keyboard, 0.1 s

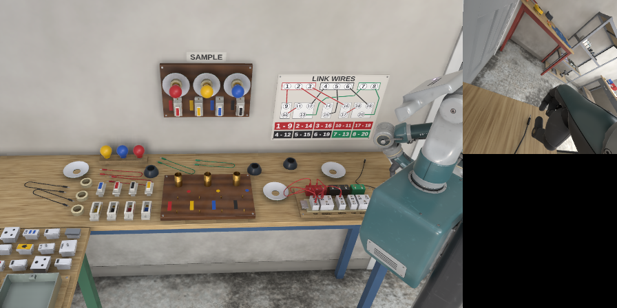R 666 1004 1108, 1 99 -11, 97 -4 -25, 5, tips 17 33 106, 18 61 108, 6 43 74, -10 40 66, -22 39 59. Base. Camera 1916, 2 63 78, 100 -3 0

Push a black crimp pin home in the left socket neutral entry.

> a2 s1 k1 e6
